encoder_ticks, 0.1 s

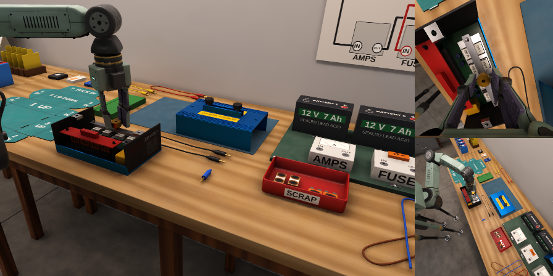R joints -69 110 71 128 63 91 -130, 571 -5 875, 0 0 -100, 92 -38 1, 31. Torso joints 542. Base. Camera 9 -541 1209, 80 39 -45, 45 -89 3
1261,3303,2860,3503,2763,3083,571,31,542,0,0,2048

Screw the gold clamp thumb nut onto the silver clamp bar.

1270,3279,2851,3503,2776,3106,508,0,542,0,0,2048
